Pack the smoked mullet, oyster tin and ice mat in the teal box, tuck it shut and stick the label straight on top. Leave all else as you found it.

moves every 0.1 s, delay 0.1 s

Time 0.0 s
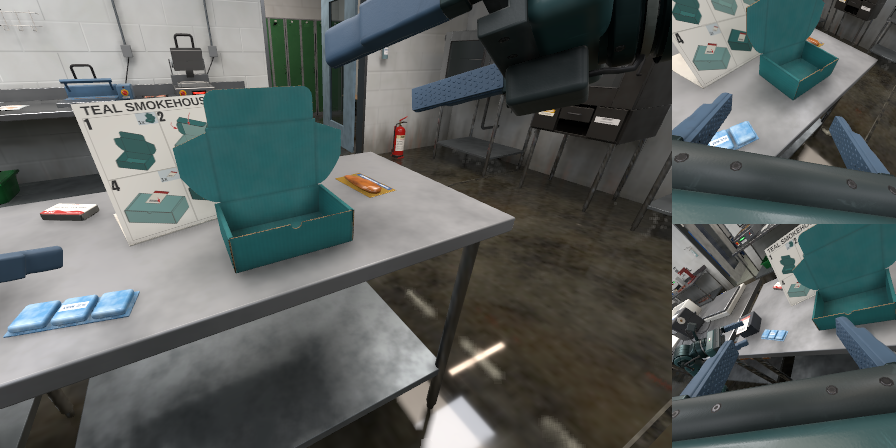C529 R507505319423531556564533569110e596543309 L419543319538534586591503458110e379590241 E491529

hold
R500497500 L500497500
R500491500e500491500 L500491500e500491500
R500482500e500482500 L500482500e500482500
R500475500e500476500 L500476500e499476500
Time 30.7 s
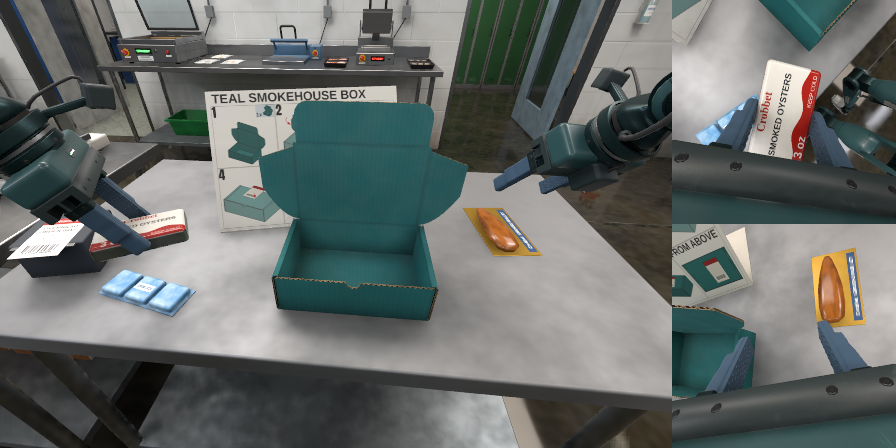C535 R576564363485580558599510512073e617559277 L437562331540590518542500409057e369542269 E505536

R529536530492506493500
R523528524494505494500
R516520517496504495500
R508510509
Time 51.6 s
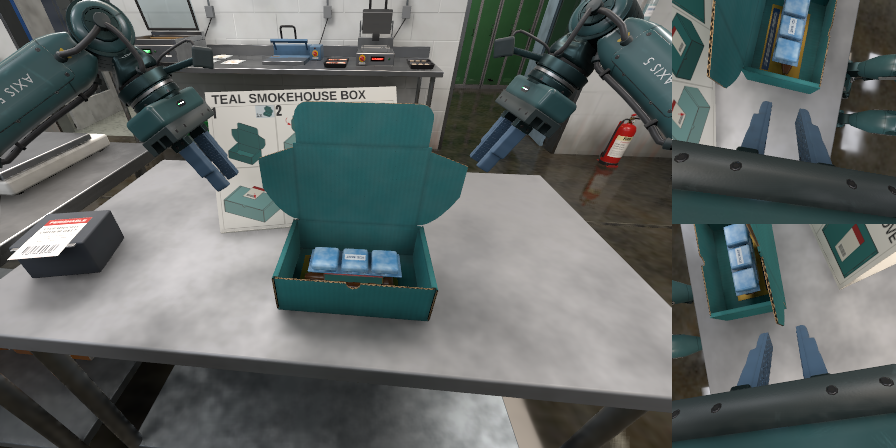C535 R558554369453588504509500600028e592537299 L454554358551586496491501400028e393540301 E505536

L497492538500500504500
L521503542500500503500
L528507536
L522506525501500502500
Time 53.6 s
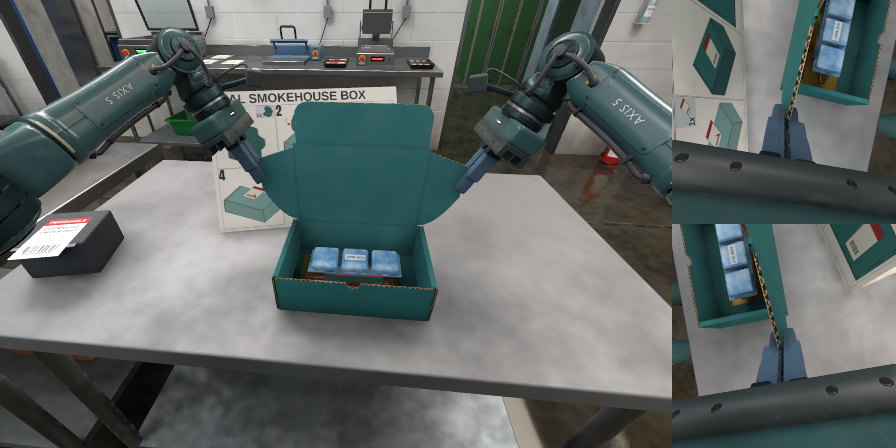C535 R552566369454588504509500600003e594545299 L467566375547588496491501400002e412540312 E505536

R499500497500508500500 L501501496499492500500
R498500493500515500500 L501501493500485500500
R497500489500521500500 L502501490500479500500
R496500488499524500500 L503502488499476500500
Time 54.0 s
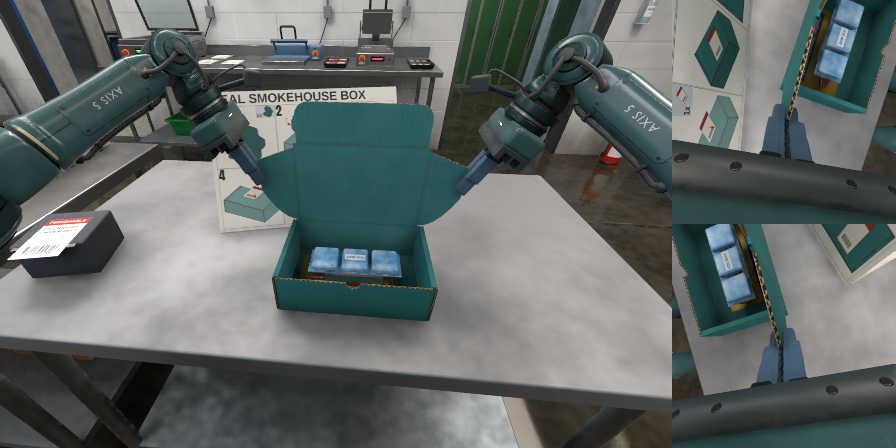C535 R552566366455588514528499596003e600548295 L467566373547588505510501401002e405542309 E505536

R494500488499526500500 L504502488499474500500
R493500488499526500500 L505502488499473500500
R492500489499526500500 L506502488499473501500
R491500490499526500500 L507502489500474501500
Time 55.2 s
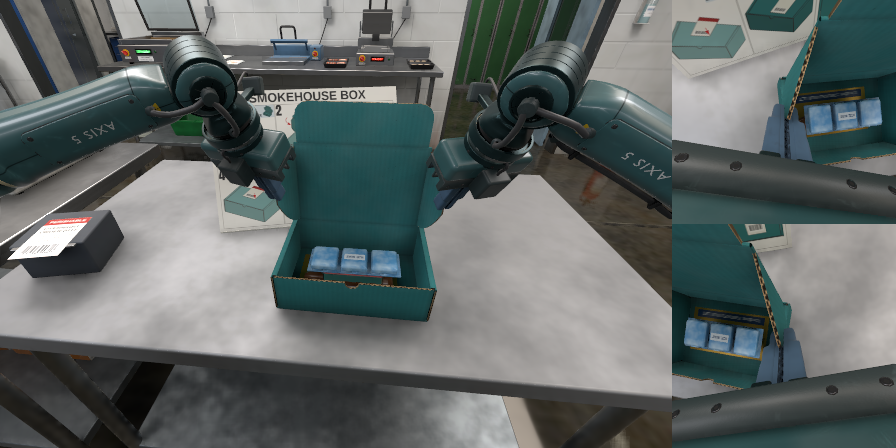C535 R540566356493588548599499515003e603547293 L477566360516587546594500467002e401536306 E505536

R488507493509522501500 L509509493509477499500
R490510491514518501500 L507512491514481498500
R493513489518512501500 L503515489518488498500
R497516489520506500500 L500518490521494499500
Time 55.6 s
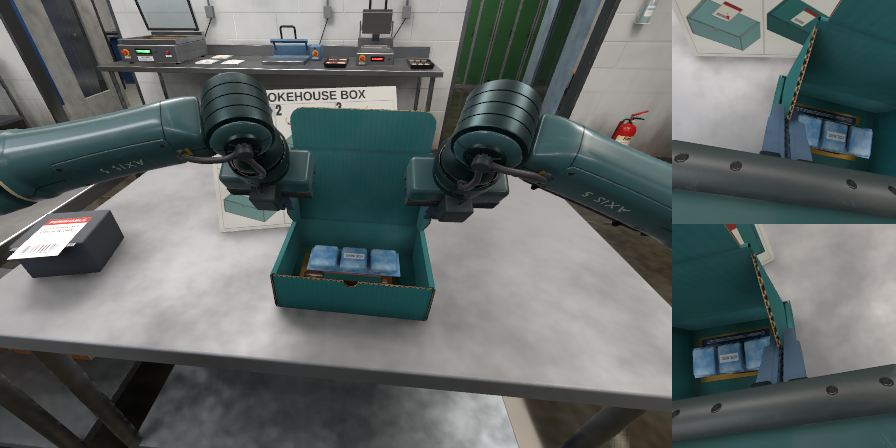C535 R536569352507576565599500489003e600549295 L480569356506576565600498492002e403538308 E505536

R499517490521502500500 L498519491521497500500
R499517491520500500500 L498519492520498500500
R500516492517500500500 L498518494518498500500
R499514493514500501500 L498516494515499501500
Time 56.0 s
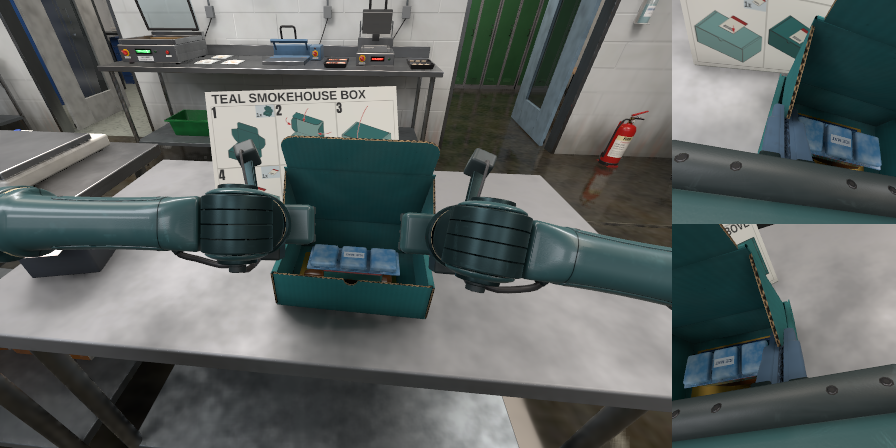C535 R536576348510552585599500488003e604557291 L480576352508552585600497493002e401545307 E505536

R500508495508500501500 L498510497508499501500e503506501
R500503497 L498505499
hold
hold
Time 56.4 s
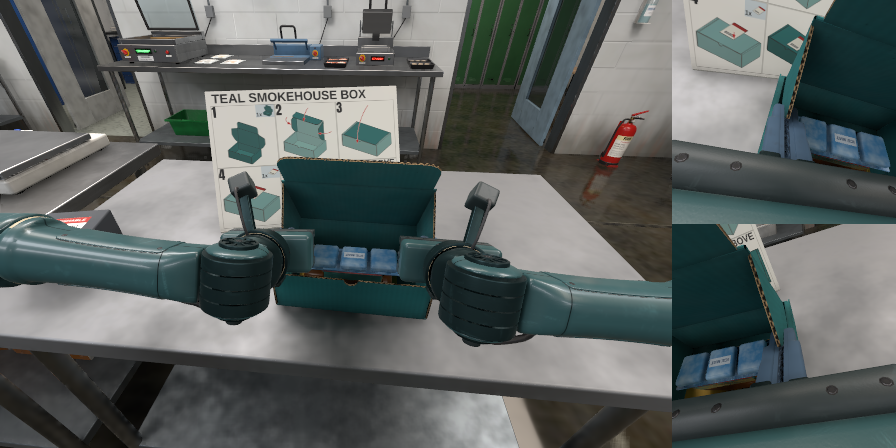C535 R535577347510545589599501488003e604559290 L480577350508545589600496493002e401547306 E505536

L500500500500500500500
hold
hold
hold
L500500500500500500500
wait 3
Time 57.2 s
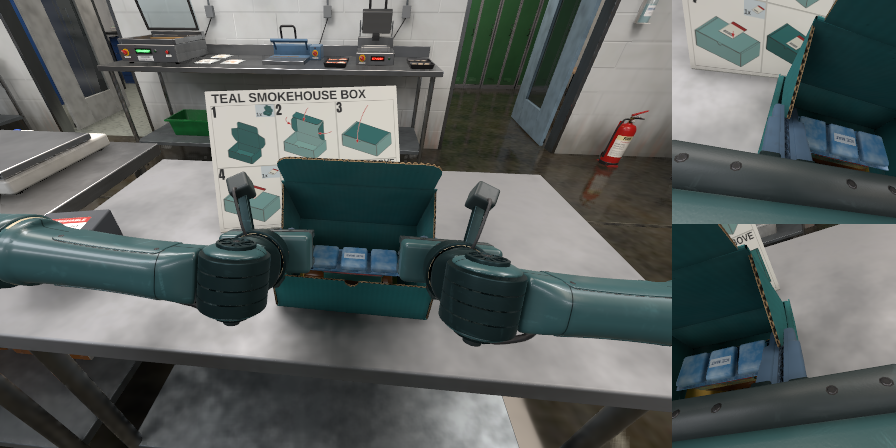C535 R535577346510545589599501488003e604559290 L480577350509545589600496492002e400547306 E505536

L500500500500500500516
hold
hold
hold
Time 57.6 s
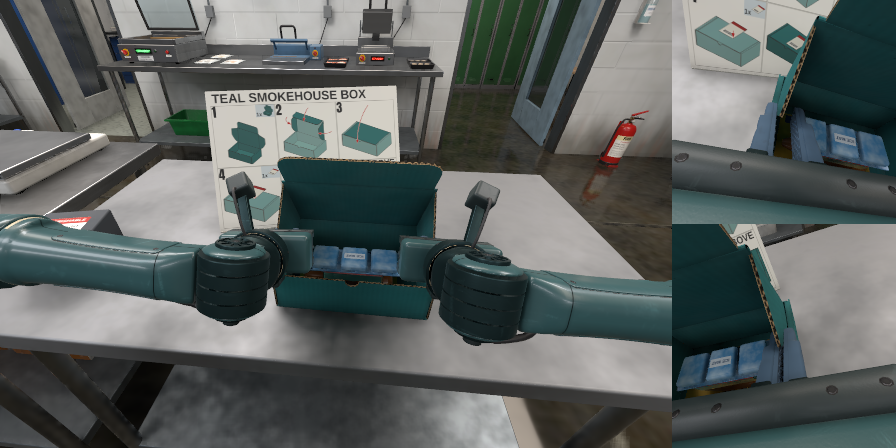C535 R535577346510545589599501488003e604559290 L480577350509545589600496492018e400547306 E505536

hold
L499501495500501502500
L498502487500505503500
L497502480500508502500
L498502477499510500500
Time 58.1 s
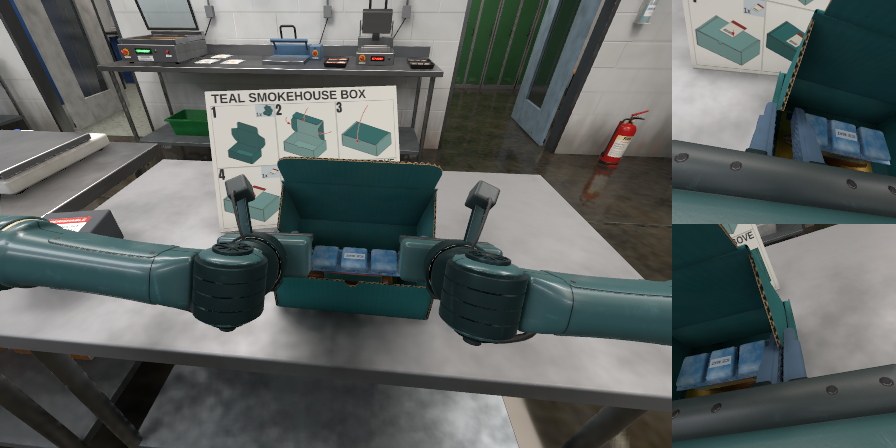C535 R535577346510545589599501488003e604559290 L480578346512545589599498487018e397547304 E505536

L493500483498512500500
L485496494497513502500
L474491502494517504500
L467486506492522505500
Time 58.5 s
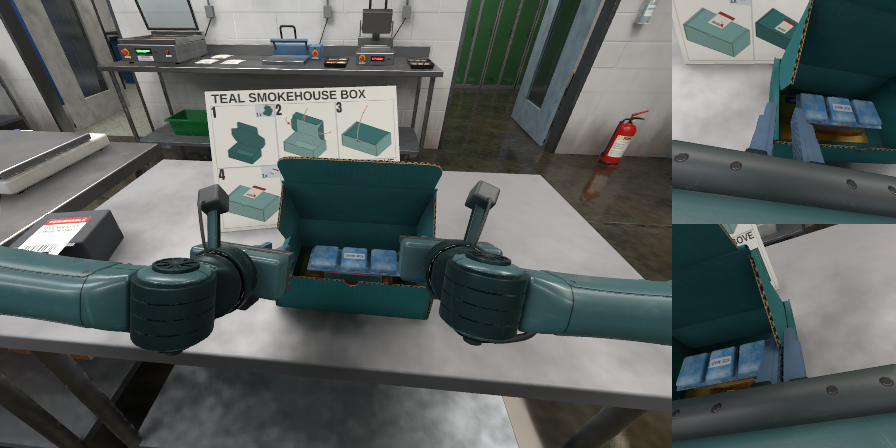C535 R535577346510545589599501488003e604559290 L475577341526548584595500470018e383544291 E505536

L473476508492525504500
L487465512493524504500e484479469
R500501500 L500459514493524505500
L504456515493524506500
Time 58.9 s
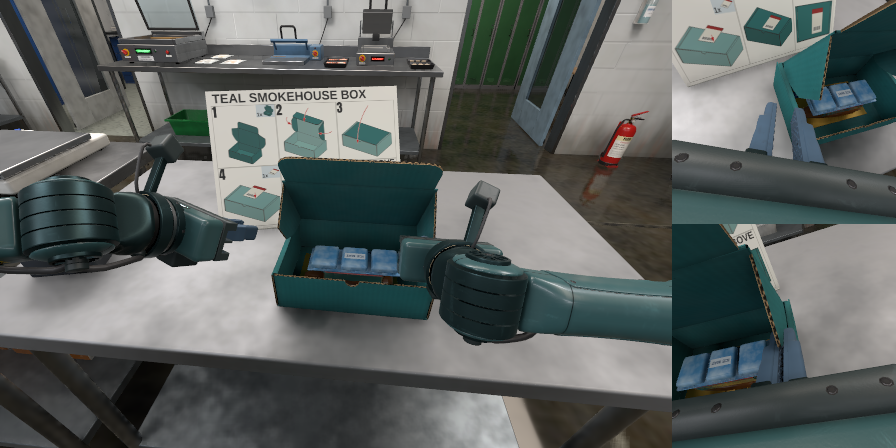C535 R536577347510545589599501488003e604559290 L466566345547559566580502440018e373536276 E505536

L507456515493525506500
L510455514493526507500
L517457512494527507482
L531467507495527507500
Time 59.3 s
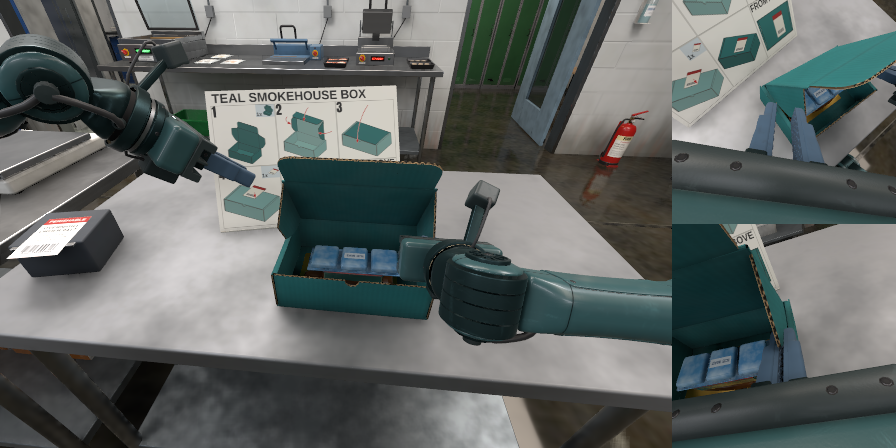C535 R535577346510545589599501488003e604559290 L469548352560570540555501416018e381528286 E505536

L544480503496524506500
L553492499498520506500e544483535
L554499497499517505500e544486530
L555501496500516504500e545490527
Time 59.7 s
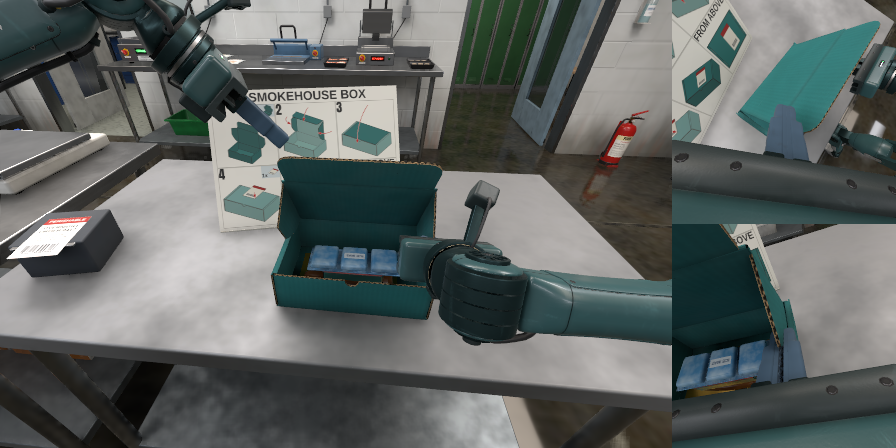C535 R535577346510545589599501488003e604559290 L487540353562577516524500403000e399521301 E505536

L554502496500516504500e548493525
L552503494500515504500e548494521
L546505491499511503500
L533508487499506501500
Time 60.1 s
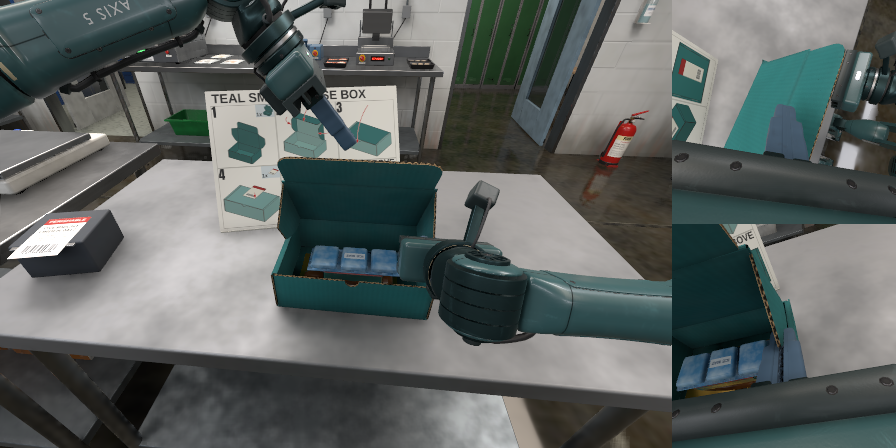C535 R535577346510545589599501488003e604559290 L509541350559581501502500400000e419519310 E505536

L521510484500500500500
L509509482501492498500
L502508481501487495500
L498511482501484494500
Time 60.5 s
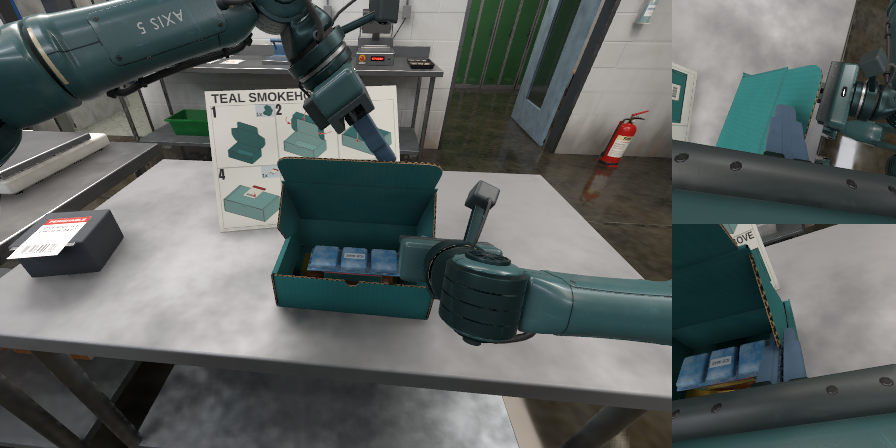C535 R535577346510545589599501488003e604559290 L517545344560580504506501400000e416518309 E505536

L498515483501483495500
L499519485500482495500
L499523488500481495500
L498525492501480496500
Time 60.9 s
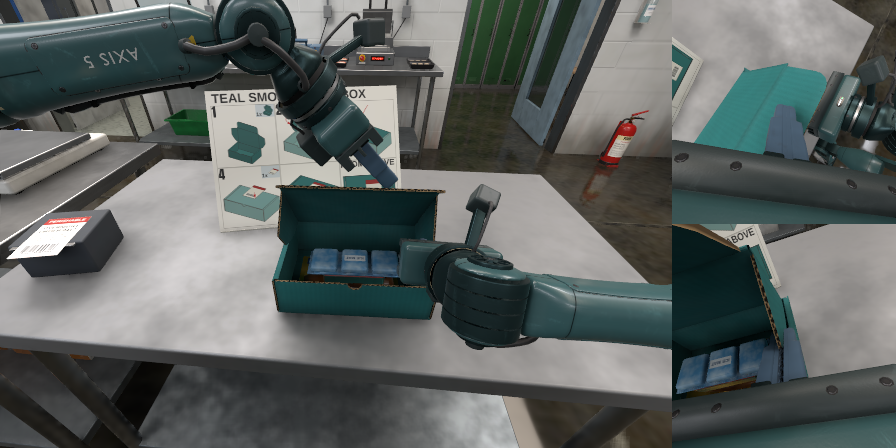C535 R535578346509546589599502489003e605560289 L517550337564574521531501405000e408516305 E505536

L498527496501481497500
L499526501500484498500
L499524503499487500500e509495502
L499517502499492501500
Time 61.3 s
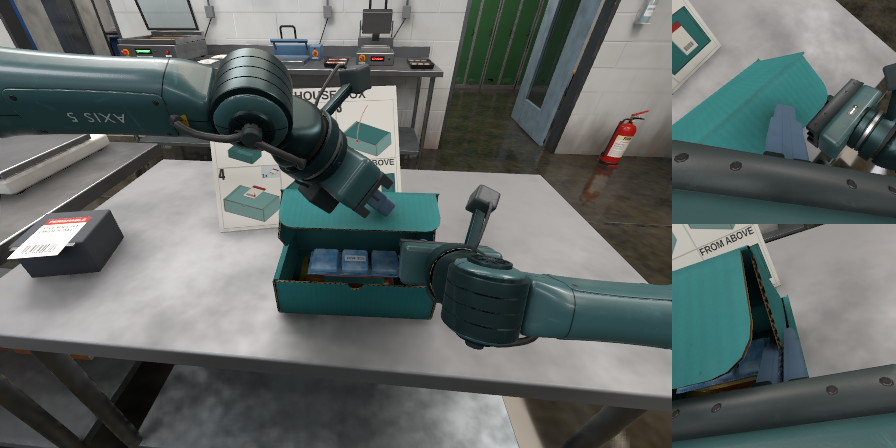C535 R535579346509546588599502489003e604560289 L516559337561569538553500415000e409514304 E505536

hold
hold
hold
R501497500502501500516
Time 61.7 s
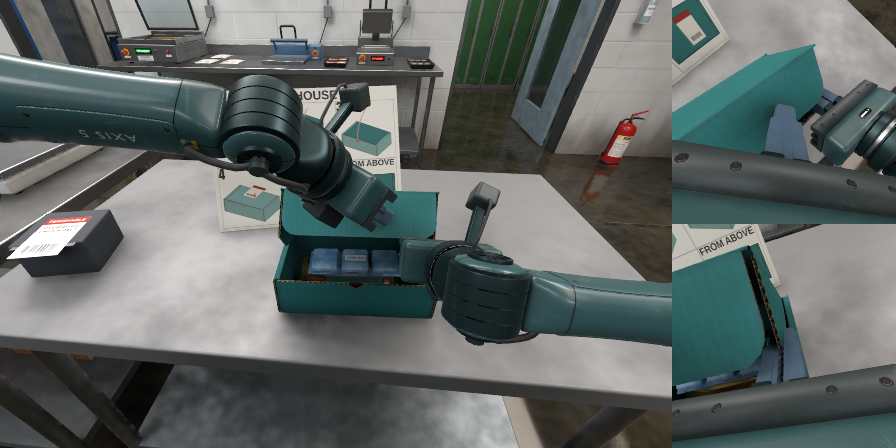C535 R535578346509547588599502489003e604559290 L516561337559570541557500418000e410513304 E505536

hold
R500499500
hold
R499502498499499500500
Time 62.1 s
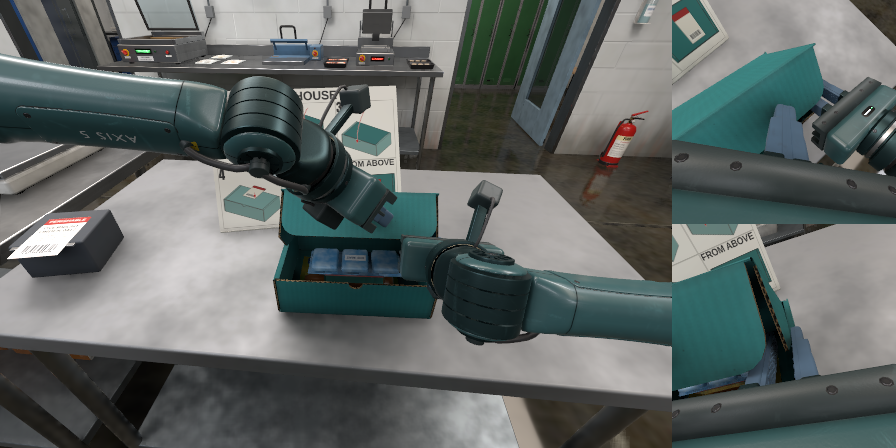C535 R535577347509545589599502488019e604559290 L516561336559570541557500418000e410513304 E505536

R499501489499495500500
R498501480500491500500
R498501476500490500500
R500500478500489500500
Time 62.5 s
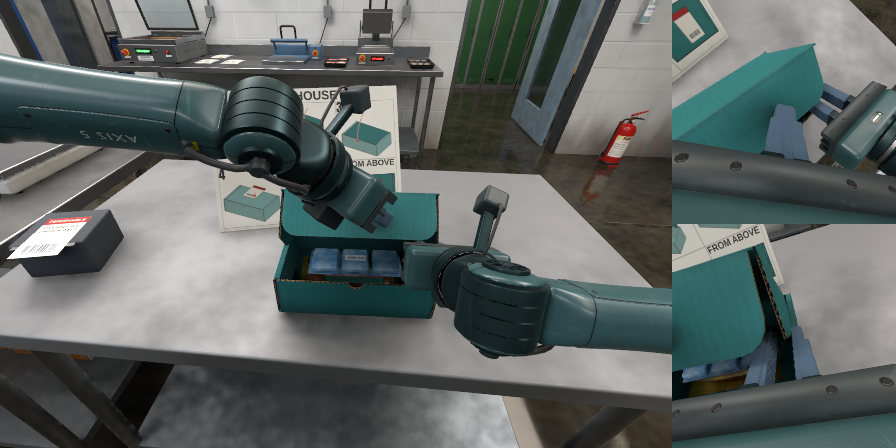C535 R535578341502546589600502497019e609559286 L516562336559570541557500418000e410513304 E505536

R508499487498488499500
R519497495496486498500
R530495499494481497500
R534493501493476496500
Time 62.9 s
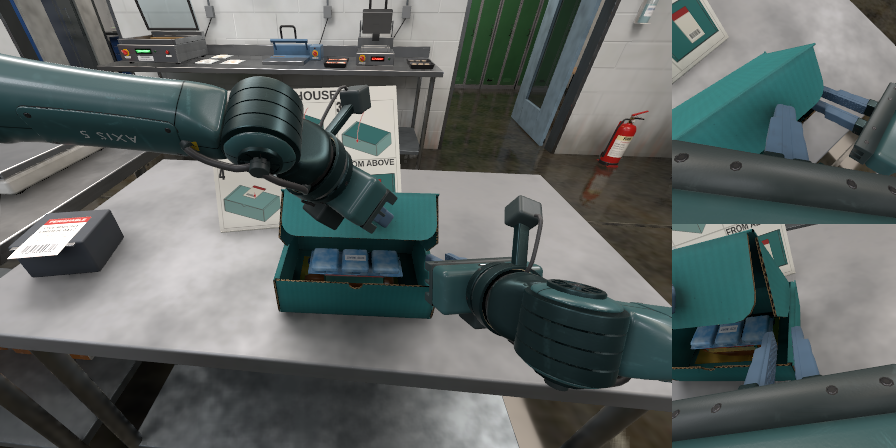C535 R540577336486549586599500516019e623554269 L516562336559570540557500418000e410513304 E505536

R528490510493473496500
R516488520494472497500e511478474
R506487527495473497500
R503487530496473496500
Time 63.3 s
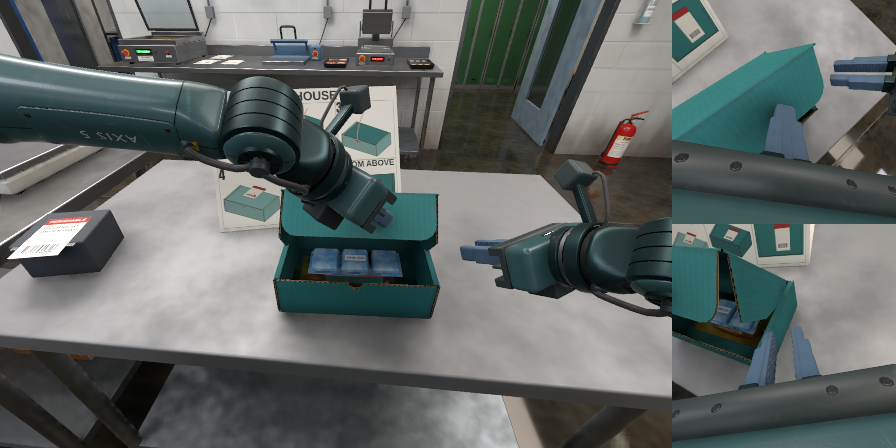C535 R550573341459558570586499551019e630545256 L516562336559570540557500418000e410513304 E505536

R500488530496472495500
R500488531496471496500
R499488530496471496500
R497489530496472496482
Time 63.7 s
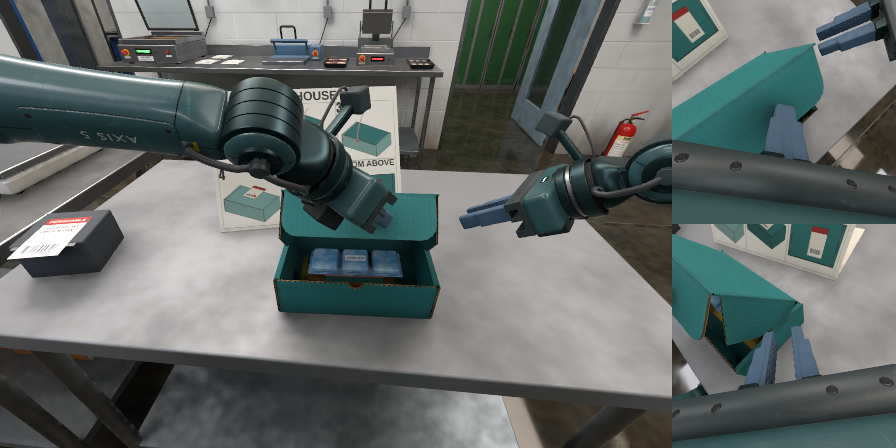C535 R551568354440565546560498580019e623544270 L516562336559570540557500418000e410513304 E505536

R487495526497477497500
R476502522498483498500
R470508518499489498500
R467510515500493498500
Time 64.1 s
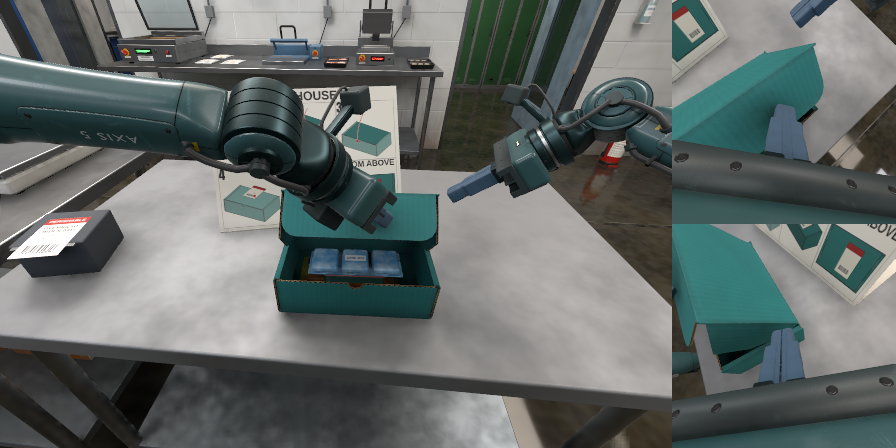C535 R544566364432569523533500594000e610544287 L516562336559570540557500418000e410513304 E505536

R468512511500496499500
R470512507500497500500
R481511500500498500500
R491509492
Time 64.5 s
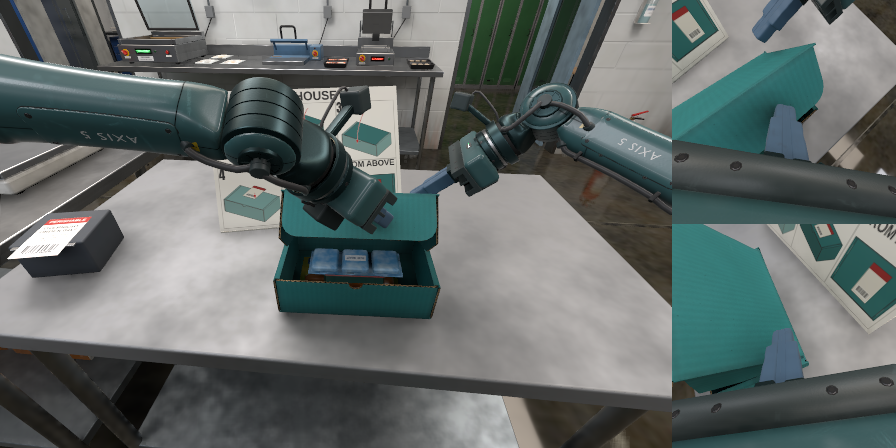C535 R531571368431570518526501596000e603546293 L516562336559570540557500418000e410513304 E505536

R497507489
R499506490
R500504494
hold
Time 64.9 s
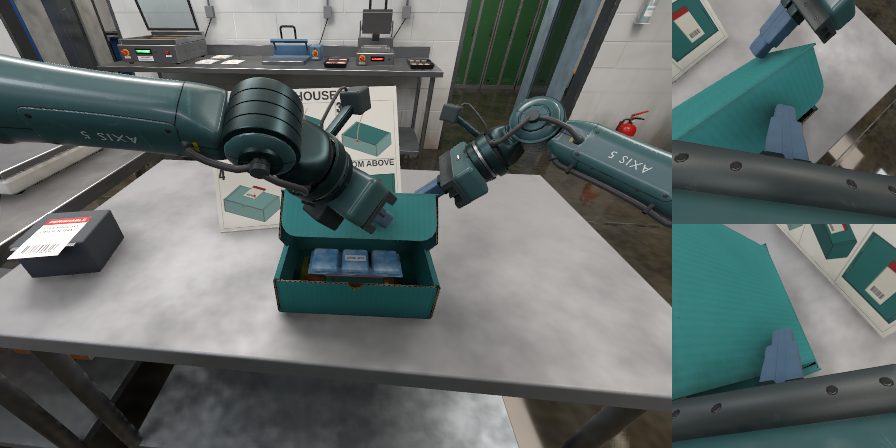C535 R530573365431570519526500596000e605547291 L516562336559570540557500418000e410513304 E505536

hold
hold
R500503497 L500506503500498500500
R500504496 L500511503501497500500
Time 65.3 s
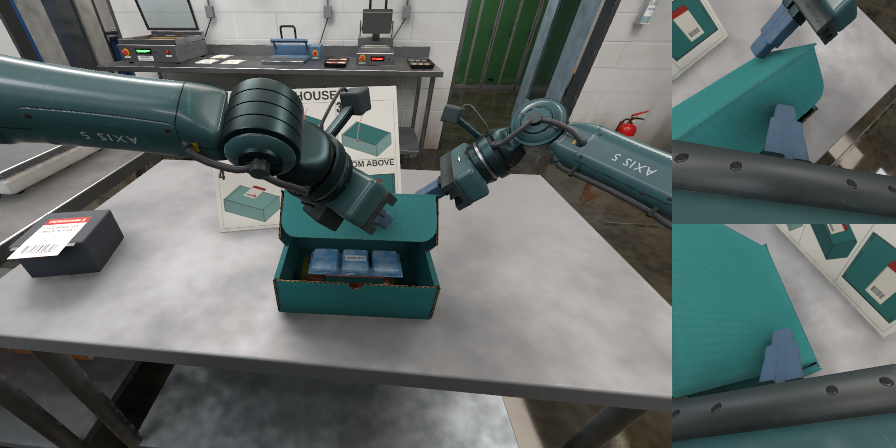C535 R530573364431570519527499596000e606547291 L516562336558570541557500418000e410513305 E505536

R500504495 L500515504501496499500
R500504495 L500514506501495499500
R500504496 L499514507502495499500
R500504495 L499515507502495499500
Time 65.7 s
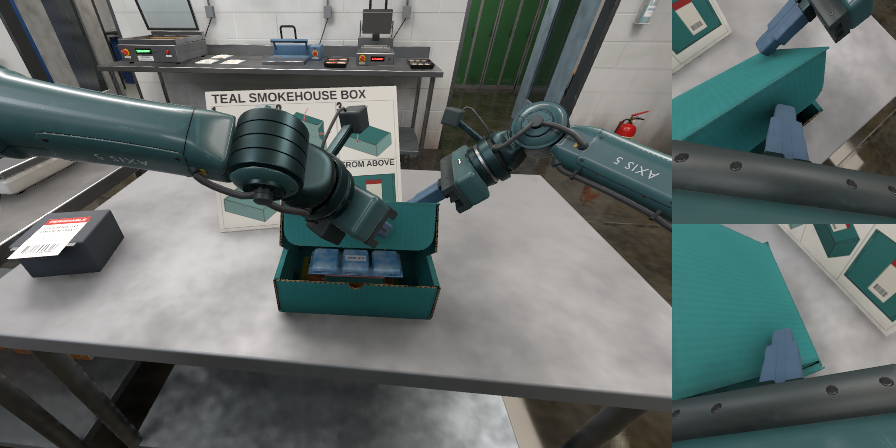C535 R530574363431570519527499596000e606547290 L516567337557569545562500421000e411516306 E505536

R500504495 L499516506502495499500
R500504494 L499515505502495499500
R500504494 L498515504502495498500e502509504
R500505494 L498516504502495498500
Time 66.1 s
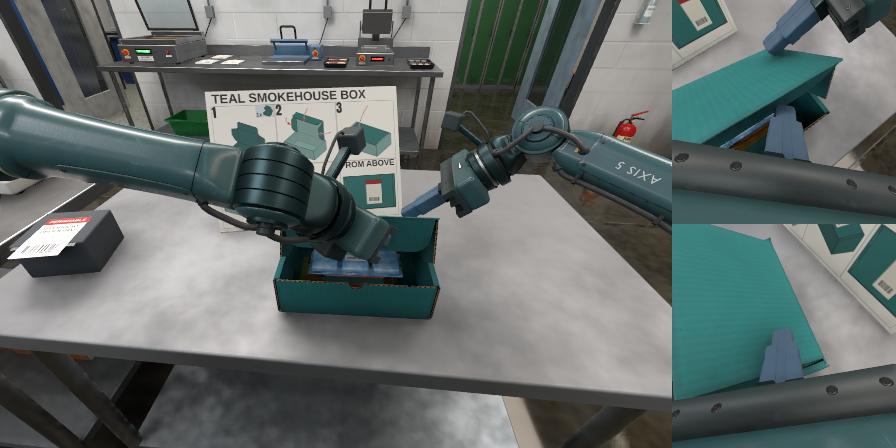C535 R529575362431570519527500596000e607548289 L517572337557565550566500425000e412519308 E505536

R499505494 L498516504501495499500
R499506494 L499513503501496500500
R499507494 L499512502
R499507493 L499512502500497501500
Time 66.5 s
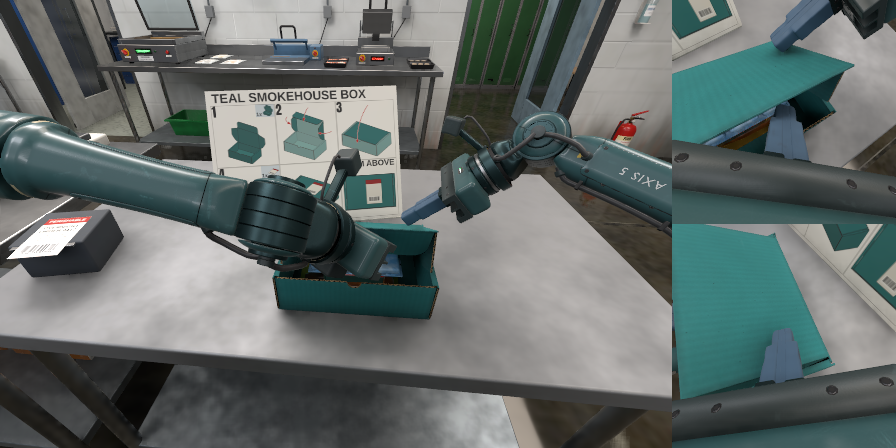C535 R529577360431570519527499596000e608548288 L516577336556564553569500427000e412523309 E505536

R499507493 L499512501
R499508493 L499511500
R499508493 L499510500
R500508493 L499508499
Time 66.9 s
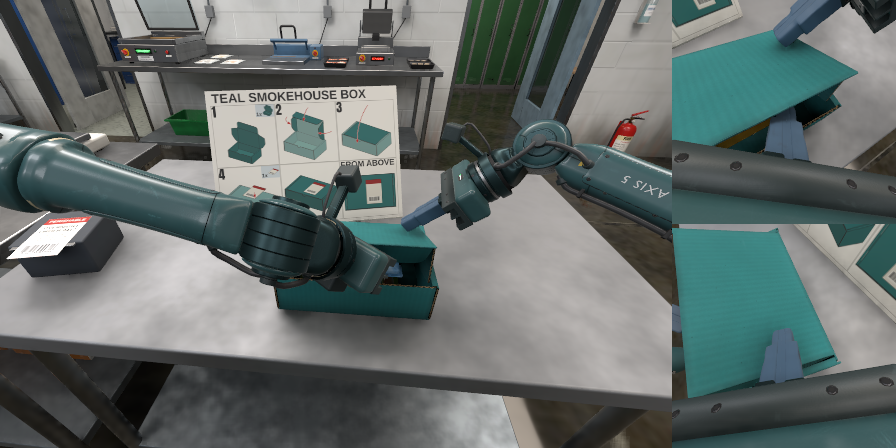C535 R529578358431570520527499596000e610549287 L516581335555565553570499429000e413526311 E505536

R500509494 L499506498501499500500
R500509495e502498498 L499504498
R500510496e501499499 L499503498
R500510495 L499502498
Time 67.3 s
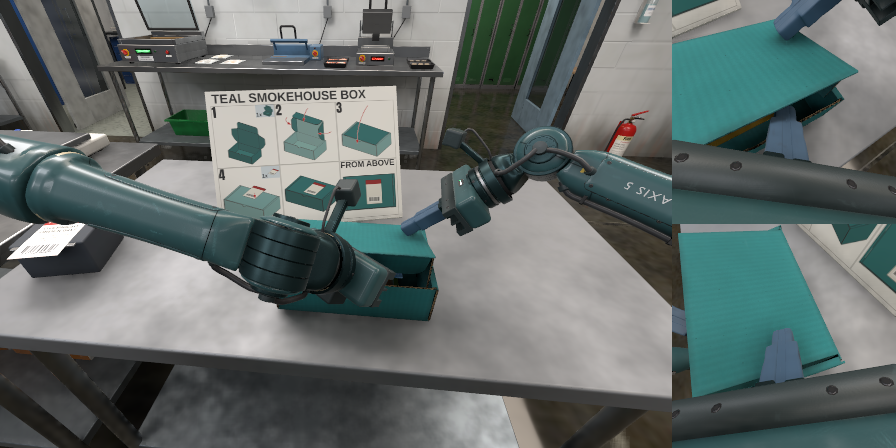C535 R529580358431569520527499596000e610549286 L516584333555564554570499429000e414528311 E505536

R500510495498499498500
hold
R500509497
hold
R500510497 L499498500
R500514495 L497494493e498494498
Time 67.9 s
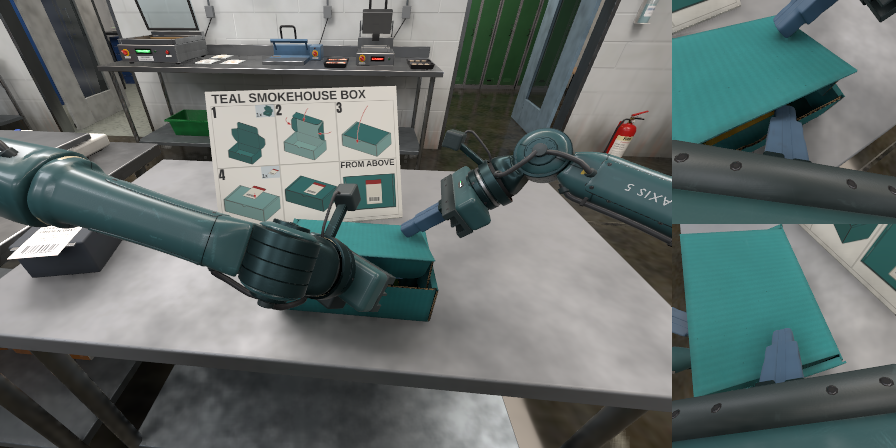C535 R529580357431569520527499596000e611549286 L516585332554565554570500429000e414529311 E505536

R500519494 L493489486501501500500e493488494
R500521494 L480479489500505500500
R500523494 L465472496499507499540
R499516497 L453474500497504496540
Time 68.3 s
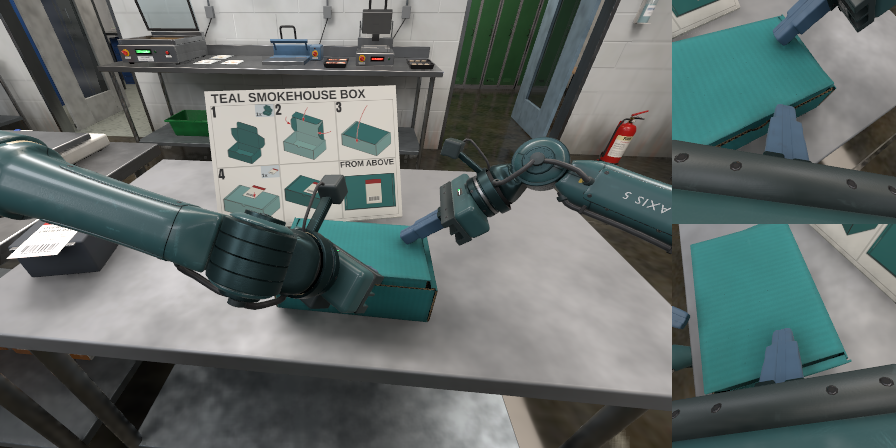C535 R529584355431570519526500597000e611551285 L507576328557564551566500425000e403523304 E505536

R501507499 L448481499494500492540e439502451
R501500499 L444489501490493488536e441513445
R502490499499501498500 L440494502487488485500e445523438
R506477500498505496500 L438499501485486484500e451531433
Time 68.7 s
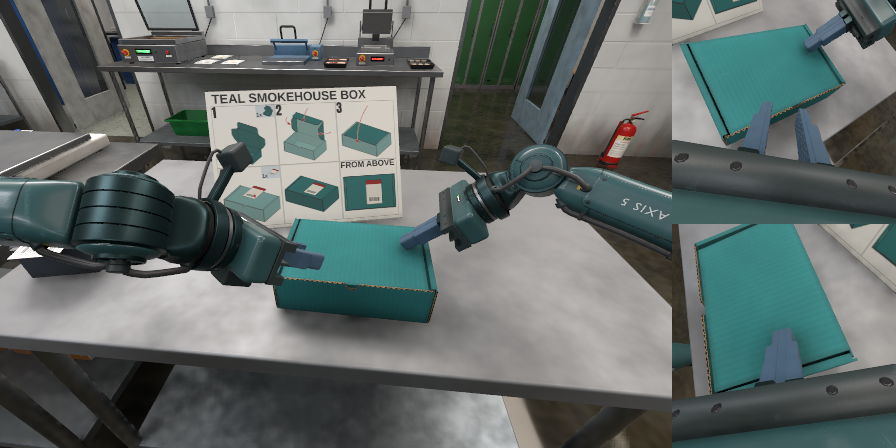C535 R529584355432571518526500596000e611550285 L484571329563561548571480432036e378528282 E505536

R511468501498510493500 L437498501486485484500
R514472502497512492500 L439498502486485484500
R514480502497511492500 L438498503485485484500
R509490502498506495500 L438499502485485484500
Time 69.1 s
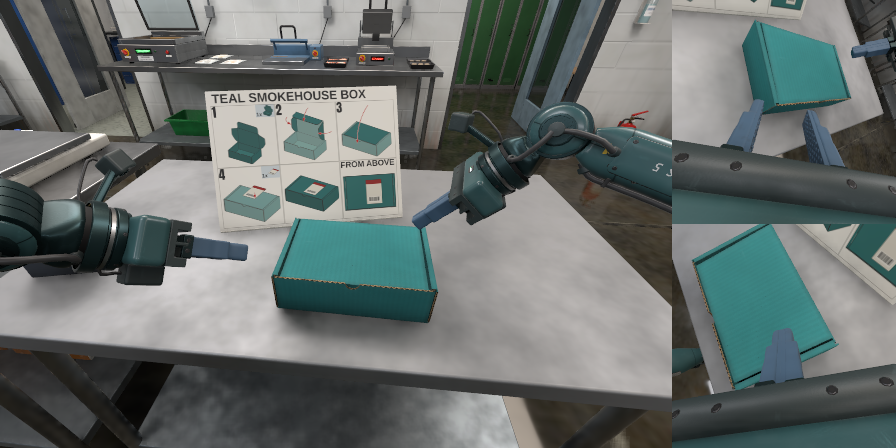C535 R534572355442578525541500591000e612541284 L459569330566556550575452455045e365543254 E505536

L438498502486485484500
L439498502486485484500e501527456
L439498503486485484500
L438498503487485483500
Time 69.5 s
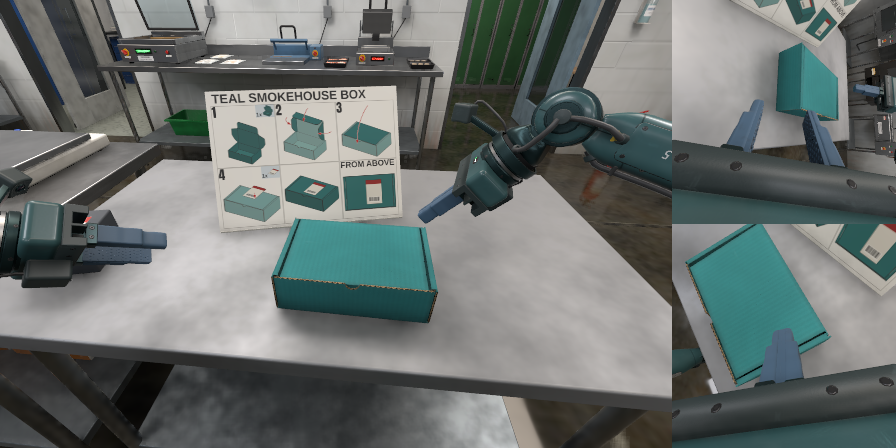C535 R535572356444579526542500591000e612540284 L433568331567551554568428484045e365554234 E505536

L437498503488485483500
L439497504489485483500e505514483
L438498504489485482500e504511488
L439498504490485482500e503507493
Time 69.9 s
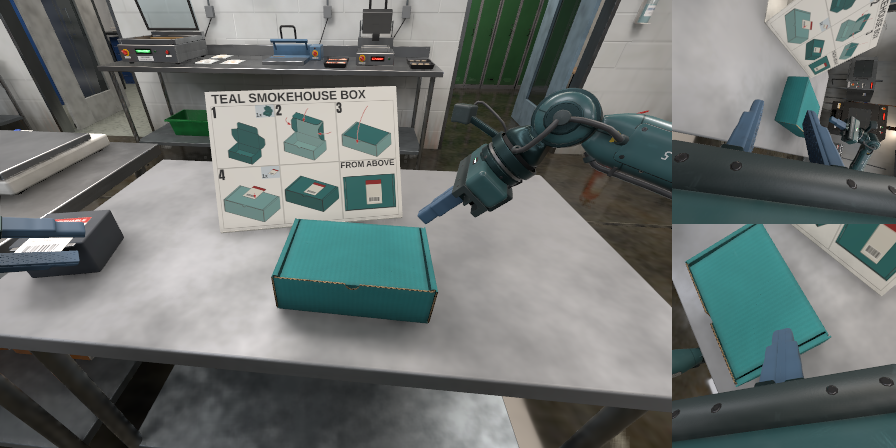C535 R535572356444579526542500591000e612540284 L407567333566544561548413510045e367560226 E505536

L438498503489485482500e501502497
L437497504489485482500e500501501
L437497504489485482500e498497506
L440497504490485483500e497495509
